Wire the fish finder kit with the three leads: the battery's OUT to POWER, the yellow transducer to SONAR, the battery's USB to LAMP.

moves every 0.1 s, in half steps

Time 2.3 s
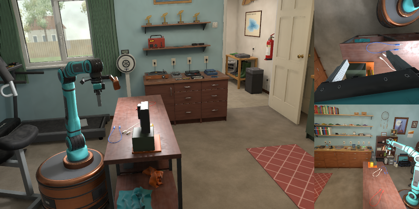C518 R404613620500600500474500597110

R496498502
B500498500
B499494499
R498498501 B499487498
B498480497
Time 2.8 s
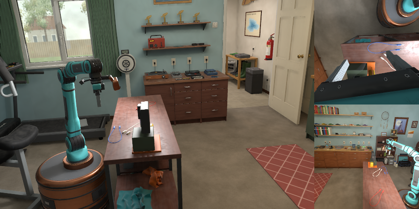C518 R404613616500600500475500597110

B498473496
B497467495
B497461494
B496456494
B496450493
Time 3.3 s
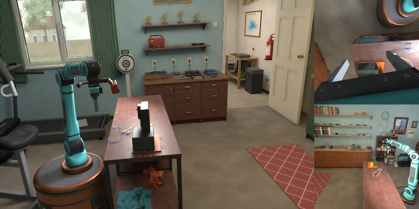C518 R406613595500600500476500597110

B495445492
B494440491
B494437491
B494433490
B494430489
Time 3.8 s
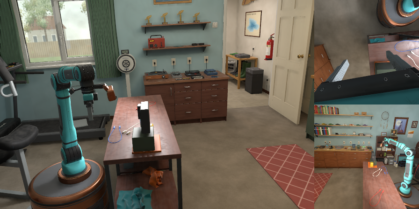C518 R406613559500600500480500598110

B493427489
B493426489
B493424489
B493423489
B493423489
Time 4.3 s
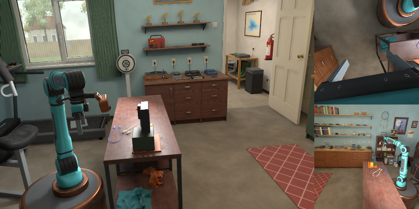C518 R405613516500600500484500599110

B493424489
B493426489
B493427489
B494429489
B494432490
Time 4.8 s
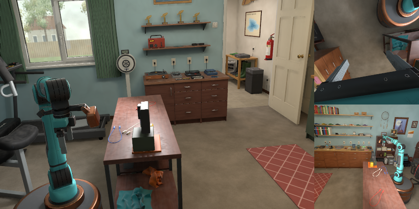C518 R402613474500600500488500599110

B494436491
B494440491
B495444491
B496449492
B496454493
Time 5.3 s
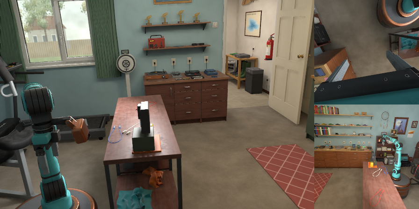C518 R399613442500600500491500600110

B496460494
B497466495
B498472496
B498478497
B499485498
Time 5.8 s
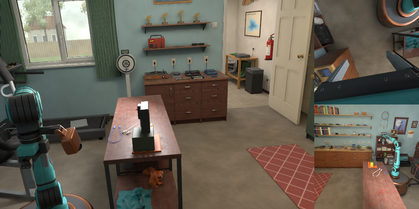C518 R397613425500600500492500600110

B499492499
B500496502
B500493511
B501485522
B501475534
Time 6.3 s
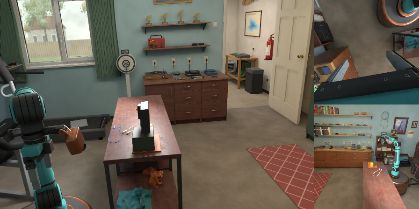C518 R403613424500600500488500599110

B501467545
B502461555
B502455564
B503450571
B504446577
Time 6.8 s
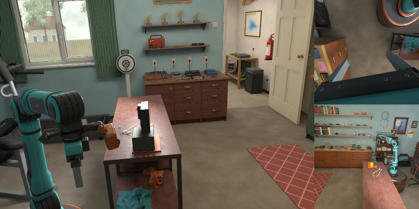C518 R434613424500600500467500594110

B505443580
B504441582
B504442582
B504443580
B504446576
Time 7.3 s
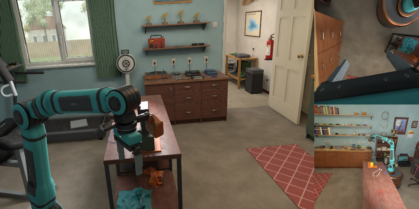C518 R474613436500600500441500581110

B503450571
B503455564
B502461555
B501468544
B501476534
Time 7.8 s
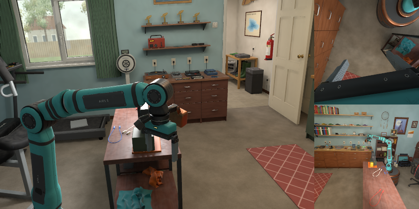C518 R499613451500600500426500567110

B501484522
B500493511
B500495507
B500490514
B500481526
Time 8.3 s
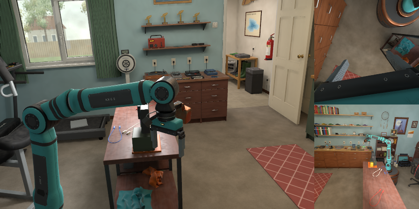C518 R504613456500600500422500563110

B501472538
B502465549
B502458559
B502452567
B503447573
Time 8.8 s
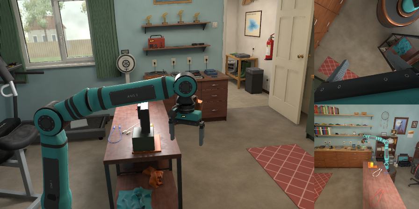C518 R525613476500600500411500546110

B504444578
B505443582
B505442583
B504442581
B504444578
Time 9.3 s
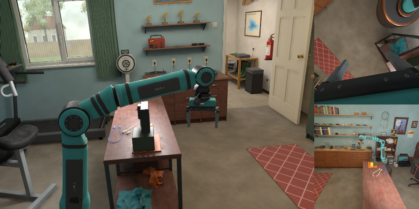C518 R546613512500600500402500519110

B504447574
B503451569
B502457561
B502464551
B502472540
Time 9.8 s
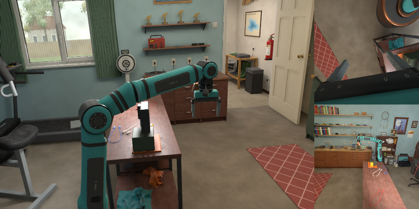C518 R554613543500600500400500497110

B501479529
B500488517
B500494507
B500493501
B500485499
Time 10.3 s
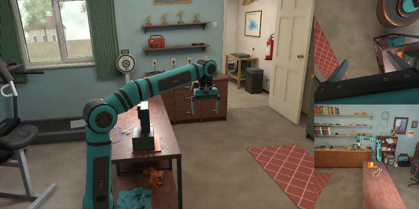C518 R556613549500600500400500492110

B500475499
B500466500
B500457500
B500449500
B500443500
